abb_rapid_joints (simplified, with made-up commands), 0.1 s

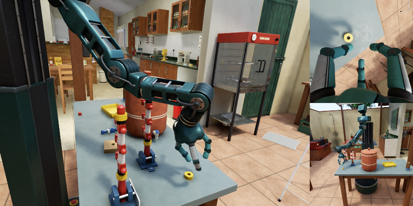R joints 26 37 52 17 -111 7, 552 -166 96, 36 5 -93, 77 -59 26, 49, tips 0 -33 153, 29 17 153, -28 16 153. Torso joints 736. Base. Camera 400 -697 456, 0 95 -30, 100 1 4
MoveAbsJ [26.3,37.1,51.8,17.2,-111.4,7.1], v10, fine, tool0;
g_MoveTo 49.1;
Set_thumb [0.0,-32.8,152.5];
Set_index [28.6,16.5,152.8];
Set_middle [-28.4,16.4,152.8];
Set_torso [735.8];
Set_base [0.0,0.0,0.0];

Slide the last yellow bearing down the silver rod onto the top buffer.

MoveAbsJ [27.9,29.9,58.2,25.9,-108.1,15.7], v400, fine, tool0;
g_MoveTo 49.5;
Set_thumb [0.0,-32.9,152.5];
Set_index [29.0,16.7,152.7];
Set_middle [-28.7,16.1,152.8];
